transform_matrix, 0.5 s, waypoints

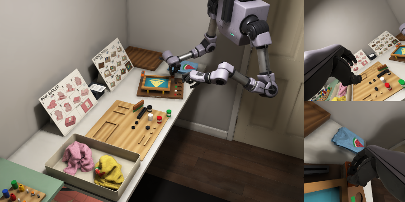R 232 -434 99, 0 0 -100, -87 -50 0, 36, tips 15 20 125, 23 72 125, 5 72 125, -12 41 60, -28 39 54. L 434 181 411, 35 -41 -84, -54 65 -54, 40, tips 15 -19 124, 23 -74 126, 5 -74 125, -11 -40 66, -27 -38 59. Base. Camera 1238 1596 1450, -30 -75 -59, -93 37 1
right matrix: 0.499 -0.866 -0.001 0.232 -0.866 -0.499 0.003 -0.434 -0.004 0.000 -1.000 0.099; gripper: 0.036; thumb: 0.015 0.020 0.125; index: 0.023 0.072 0.125; middle: 0.005 0.072 0.125; ring: -0.012 0.041 0.060; little: -0.028 0.039 0.054
left matrix: -0.767 -0.541 0.345 0.434 -0.642 0.647 -0.411 0.181 -0.001 -0.536 -0.844 0.411; gripper: 0.040; thumb: 0.015 -0.019 0.124; index: 0.023 -0.074 0.126; middle: 0.005 -0.074 0.125; ring: -0.011 -0.040 0.066; little: -0.027 -0.038 0.059
base: 0.000 0.000 0.000

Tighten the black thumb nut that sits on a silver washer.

right matrix: 0.762 -0.648 -0.002 0.232 -0.648 -0.762 0.003 -0.434 -0.004 -0.001 -1.000 0.099; gripper: 0.037; thumb: 0.015 0.021 0.125; ring: -0.011 0.040 0.066; little: -0.027 0.038 0.059
left matrix: -0.767 -0.542 0.345 0.434 -0.642 0.647 -0.411 0.181 -0.001 -0.536 -0.844 0.411; thumb: 0.015 -0.020 0.124; ring: -0.012 -0.040 0.066
